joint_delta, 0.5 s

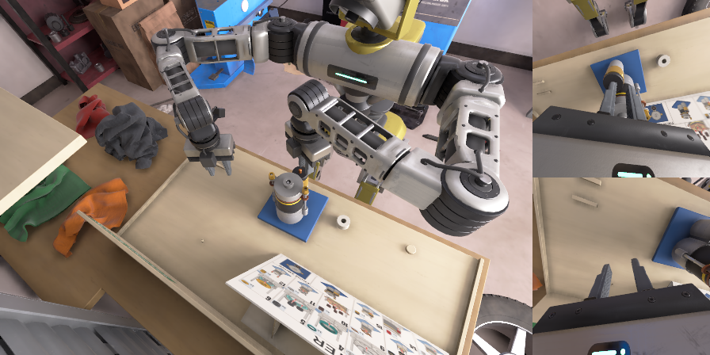R joints 96 56 -91 116 95 -92 29, 391 -221 1003, 0 0 -100, -52 85 0, 36. L joints 97 12 -84 118 -81 93 -100, 281 -19 1029, 0 0 -100, 45 89 0, 18. Torso joints 427. Base. Camera 628 167 1586, -40 -38 -83, -55 83 -11

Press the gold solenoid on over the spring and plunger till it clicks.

R501500500500501499500500 L488725532605522536363534 B500500500
